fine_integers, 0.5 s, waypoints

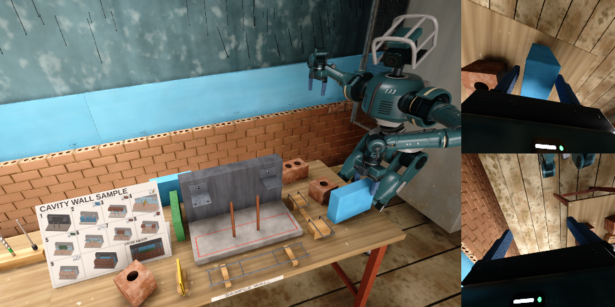R 301 -267 1100, 1 1 -100, 0 100 1, 110. L 460 324 861, 1 0 -100, -6 100 0, 72. Base. Camera 1225 931 1555, -25 -82 -51, -94 33 -7
30070,-26685,109992,7,31326,109,11000,46043,32351,86143,-1001,31319,48,7153,0,0,0

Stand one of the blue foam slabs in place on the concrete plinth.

30073,-26678,109976,4,31326,104,11000,46041,32348,86145,-1005,31320,38,3153,0,1,0
